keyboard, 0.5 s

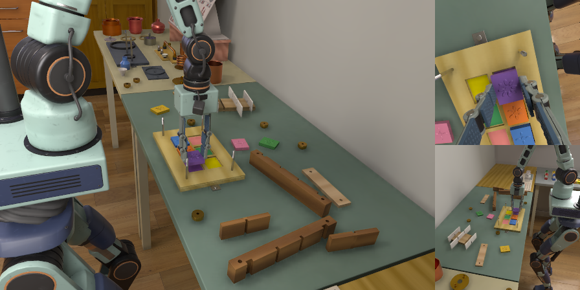R -30 504 798, 0 100 -1, -93 0 -37, 42. Base. Camera 564, 3 51 86, 100 -6 0

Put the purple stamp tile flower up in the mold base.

> f5 w1 x10
